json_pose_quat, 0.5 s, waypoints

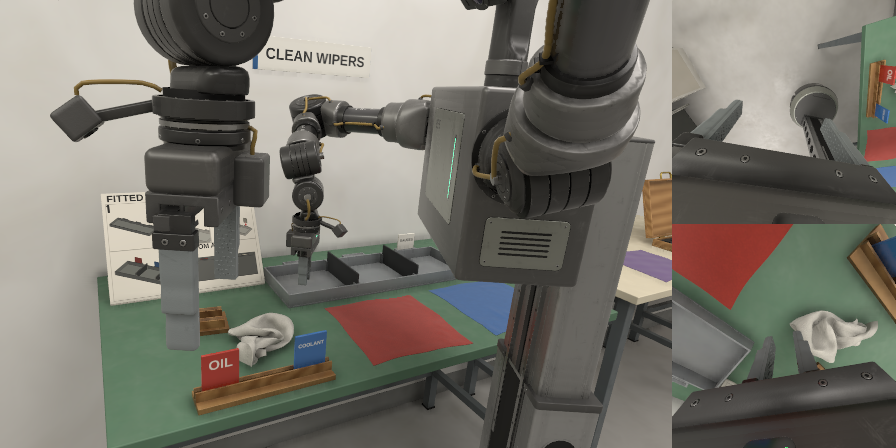R 374 -245 138, 0 0 -100, 13 99 0, 26. L 408 451 419, 0 0 -100, 0 -100 0, 110. Base. Camera 311 787 583, -1 -96 -28, -100 -1 6
{"right": {"position": [0.374, -0.245, 0.138], "rotation": [0.001, 0.067, 0.998, 0.000], "gripper": 0.026}, "left": {"position": [0.408, 0.451, 0.419], "rotation": [0.000, -1.000, 0.000, 0.000], "gripper": 0.110}, "base": [0.000, 0.000, 0.000]}

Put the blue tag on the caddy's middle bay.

{"right": {"position": [0.326, -0.072, 0.133], "rotation": [-0.001, -0.243, 0.970, 0.002]}, "left": {"position": [0.408, 0.452, 0.419]}}
